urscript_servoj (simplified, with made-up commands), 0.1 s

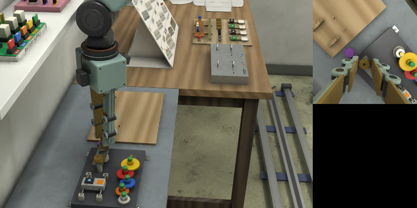R joints 3 35 106 0 37 137, 781 -43 82, 3 0 -100, -64 77 -2, 33. Torso joints 28. Base. Camera 542 870 759, 9 -84 -53, -99 -10 0
servoj([0.0579, 0.6194, 1.8461, 0.0019, 0.6489, 2.3847])
rq_move(208)
set_torso([0.028])
set_base([0.000, 0.000, 0.0000])

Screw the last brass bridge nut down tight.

servoj([0.0595, 0.6191, 1.8466, 0.0037, 0.6478, 2.0239])
set_base([0.000, 0.000, -0.0003])
